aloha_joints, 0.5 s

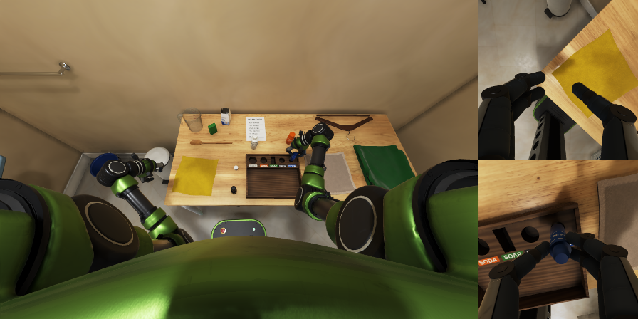R joints 24 15 78 36 -100 80, 528 -355 124, -1 -5 -100, -17 -98 5, 18, tips 0 -17 145, 12 18 146, -12 17 146. L joints 41 -9 122 41 -101 95, 394 398 234, 16 13 -98, 62 -79 0, 36, tips 0 27 145, 12 -25 147, -12 -25 147. Torso joints 785. Base. Camera 95 -3 970, 44 -2 -90, -4 -100 0
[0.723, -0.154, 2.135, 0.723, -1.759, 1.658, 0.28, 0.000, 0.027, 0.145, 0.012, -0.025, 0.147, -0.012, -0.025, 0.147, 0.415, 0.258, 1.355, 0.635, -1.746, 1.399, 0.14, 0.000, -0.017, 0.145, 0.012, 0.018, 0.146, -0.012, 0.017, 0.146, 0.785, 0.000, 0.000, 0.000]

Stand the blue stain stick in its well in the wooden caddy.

[0.723, -0.154, 2.135, 0.723, -1.759, 1.658, 0.29, 0.000, 0.028, 0.145, 0.012, -0.025, 0.147, -0.012, -0.025, 0.147, 0.419, 0.263, 1.315, 0.631, -1.720, 1.375, 0.02, 0.000, -0.005, 0.141, 0.012, 0.005, 0.142, -0.012, 0.007, 0.142, 0.785, 0.000, 0.000, 0.000]
